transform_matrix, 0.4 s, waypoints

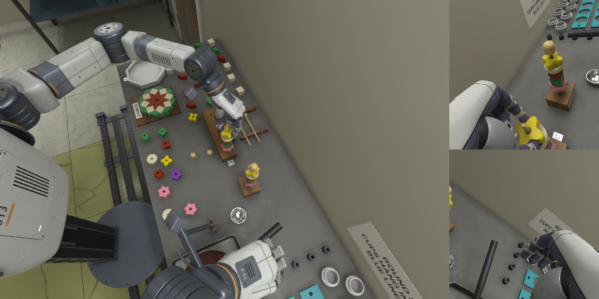R 575 -199 278, 0 0 -100, 98 20 0, 70, tips 15 5 124, 21 89 126, 4 90 126, -12 90 121, -28 92 108. L 608 171 165, -13 -23 -96, -84 53 -1, 14, tips 15 -25 124, 16 -64 126, 7 -44 66, -10 -41 59, -22 -41 53. Camera 536 -194 773, 7 44 -89, 98 -18 -1
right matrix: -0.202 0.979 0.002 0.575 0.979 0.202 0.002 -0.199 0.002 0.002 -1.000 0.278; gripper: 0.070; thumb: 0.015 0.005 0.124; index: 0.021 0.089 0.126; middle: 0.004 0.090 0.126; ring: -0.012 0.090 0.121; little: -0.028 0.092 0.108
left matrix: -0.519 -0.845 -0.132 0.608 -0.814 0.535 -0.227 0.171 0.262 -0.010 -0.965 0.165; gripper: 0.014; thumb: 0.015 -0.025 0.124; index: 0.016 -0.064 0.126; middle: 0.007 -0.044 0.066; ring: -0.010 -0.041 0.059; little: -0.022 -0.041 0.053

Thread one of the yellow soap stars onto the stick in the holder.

right matrix: -0.202 0.979 0.001 0.574 0.979 0.202 0.002 -0.199 0.002 0.002 -1.000 0.278; thumb: 0.015 0.005 0.125
left matrix: -0.519 -0.845 -0.131 0.607 -0.814 0.535 -0.226 0.171 0.261 -0.011 -0.965 0.160; gripper: 0.000; thumb: 0.015 -0.027 0.124; index: 0.016 -0.062 0.125; middle: 0.007 -0.044 0.065; little: -0.022 -0.041 0.054
